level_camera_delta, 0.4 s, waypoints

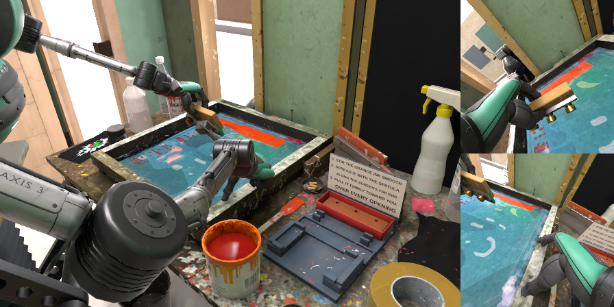R -5 512 713, -26 92 28, 70 -1 71, 96, tips 15 -12 123, 23 106 124, 6 106 125, -10 40 66, -22 39 60. L -127 460 1036, 21 97 15, -68 26 -68, 12, tips 15 -33 123, 25 -60 125, 7 -61 125, -10 -43 56, -22 -42 51. Base. Camera 597, -3 51 86, 100 7 0

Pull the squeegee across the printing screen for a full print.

R499508499497500502500t500499500i500500500m497499501r500500500l500500500 L590500550501500500488t508453470i494526487m498525486r500501500l500500500 B500500500
